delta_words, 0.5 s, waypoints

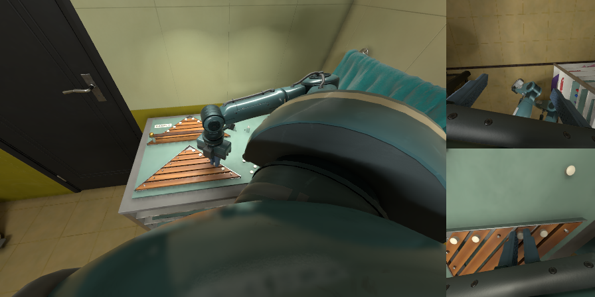R -32 466 344, 0 100 0, 88 0 -48, 11. L -486 266 -245, -1 100 1, 13 0 99, 110. Base. Head -51 48. Camera 503, 0 75 67, 100 0 0

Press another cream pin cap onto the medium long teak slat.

R down 17 close 11 L away 1 tipaway 0 B500500500
